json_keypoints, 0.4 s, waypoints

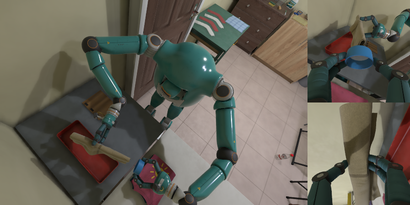R 636 -126 199, 97 23 -11, -10 -4 -99, 43, tips 0 -32 145, 12 28 147, -12 29 147. L 599 109 189, 0 -93 -37, -91 -15 38, 57, tips 0 39 146, 12 -35 146, -12 -34 147. Base. Camera 692 68 924, -49 -13 -86, -56 81 20
{"right": {"points": [520.2, -153.4, 211.9, 639.5, -124.8, 230.4, 633.0, -127.1, 167.4], "thumb": [0.0, -31.8, 145.2], "index": [11.5, 28.4, 146.5], "middle": [-11.5, 29.0, 146.8]}, "left": {"points": [598.9, 220.1, 233.5, 563.8, 102.8, 203.9, 634.1, 114.3, 174.9], "thumb": [0.0, 39.4, 145.6], "index": [11.5, -35.0, 146.5], "middle": [-11.5, -34.3, 146.7]}, "base": [0.0, 0.0, 0.000]}

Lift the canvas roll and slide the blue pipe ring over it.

{"right": {"points": [520.0, -153.5, 212.5, 638.6, -125.1, 223.7, 633.6, -126.8, 175.3], "thumb": [0.0, 2.9, 131.3], "index": [11.5, 1.8, 136.9], "middle": [-11.5, 0.9, 137.0]}, "left": {"points": [608.1, 190.2, 121.1, 581.4, 70.0, 135.2, 640.0, 70.6, 115.2], "thumb": [0.0, 29.7, 144.5], "index": [11.5, -28.1, 145.8], "middle": [-11.5, -26.7, 145.7]}, "base": [0.1, 0.0, 0.000]}
